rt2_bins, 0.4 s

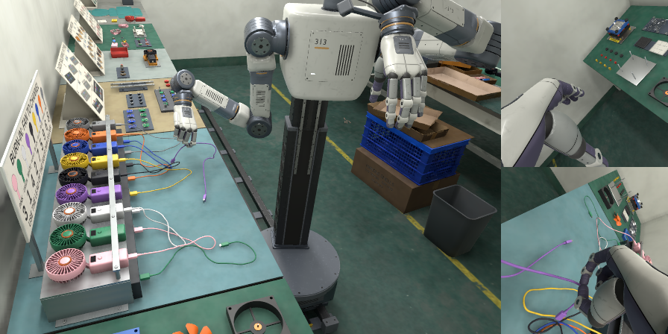R 125 -472 129, 11 -25 -96, 91 42 -1, 0, tips 20 40 107, 22 52 108, 7 45 63, -10 43 56, -21 41 51. L 607 -16 498, 0 0 -100, -100 0 0, 96, tips 15 12 123, 21 -106 124, 4 -106 125, -13 -107 122, -28 -104 102. Base. Camera 1285 -321 791, -84 6 -54, 4 100 5

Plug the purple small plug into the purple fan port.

0 180 124 121 129 128 125 255 128 129 127 128 128 128 128 128 128 128 128 128 128 128 128 128 128 128 128 128 128 0 128 128 128 128 128 128 128 128 128 128 128 128 128 128 128 128 128 128
